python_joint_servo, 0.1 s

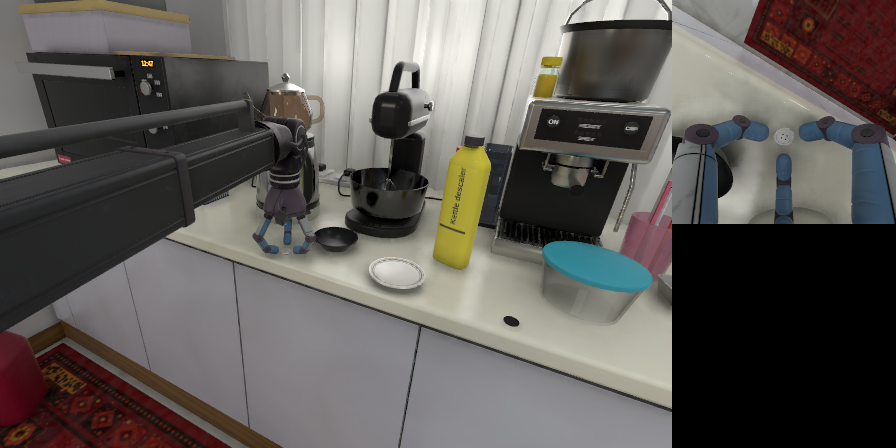R joints -10 191 195 0 -90 -80, 853 142 786, 0 0 -100, 0 100 0, 37, tips 0 -26 133, 23 13 133, -23 13 133. Torso joints 541. Camera 303 -246 1154, 82 40 -41, 45 -89 4
arm.servo_j([-0.172, 0.191, 0.195, 0.002, -1.579, -1.398])
arm.gripper.move(0.037)
arm.move_thumb(0.000, -0.026, 0.133)
arm.move_index(0.023, 0.013, 0.133)
arm.move_middle(-0.023, 0.013, 0.133)
torso.move(0.541)

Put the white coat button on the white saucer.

arm.servo_j([-0.174, 0.190, 0.195, 0.002, -1.579, -1.396])
torso.move(0.536)
